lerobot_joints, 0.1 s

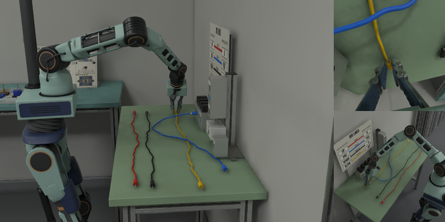R joints 25 69 53 91 -37 32 -52, 580 236 895, 6 50 -86, -99 13 0, 14. Torso joints 440. Base. Camera 225 -1653 1469, 15 94 -29, 99 -16 -1
{"j1.pos": 24.6, "j2.pos": 69.2, "j3.pos": 53.3, "j4.pos": 91.3, "j5.pos": -36.7, "j6.pos": 32.2, "j7.pos": -52.2, "grip.pos": 10, "t1.pos": 440.2, "forward.pos": 0.0, "left.pos": 0.0, "turn_left.pos": 0.0}

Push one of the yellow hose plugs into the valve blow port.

{"j1.pos": 26.4, "j2.pos": 62.6, "j3.pos": 54.0, "j4.pos": 96.3, "j5.pos": -35.6, "j6.pos": 30.4, "j7.pos": -44.2, "grip.pos": 5, "t1.pos": 441.6, "forward.pos": 0.1, "left.pos": 0.0, "turn_left.pos": 0.0}
